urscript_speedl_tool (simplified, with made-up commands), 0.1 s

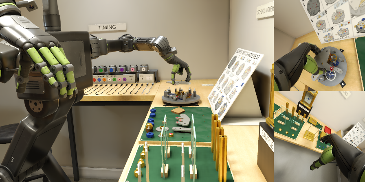R -178 90 472, 0 100 0, 93 0 -36, 96, tips 15 -12 123, 21 106 124, 4 106 125, -13 107 122, -28 104 102. L 213 243 1286, 0 100 3, -93 1 -37, 60, tips 15 -7 125, 24 -81 125, 6 -81 125, -10 -43 56, -22 -41 51. Base. Camera 344, -1 21 98, 100 5 0

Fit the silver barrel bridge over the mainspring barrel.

right: speedl(in_tool([0.000, 0.000, 0.000, 0.00, 0.00, 0.00]), a=5)
right: rq_move(0)
right: set_thumb([0.000, 0.000, 0.000])
right: set_index([0.000, 0.000, 0.000])
right: set_middle([0.000, 0.000, 0.000])
right: set_ring([0.000, 0.000, 0.000])
right: set_little([0.000, 0.000, 0.000])
left: speedl(in_tool([-0.100, -0.078, 0.006, -0.03, 0.00, -0.69]), a=5)
left: rq_move(135)
left: set_thumb([0.000, 0.000, 0.000])
left: set_index([0.000, 0.000, 0.000])
left: set_middle([0.000, 0.000, 0.000])
left: set_ring([0.000, 0.000, 0.000])
left: set_little([0.000, 0.000, 0.000])
set_base([0.000, 0.000, 0.00])
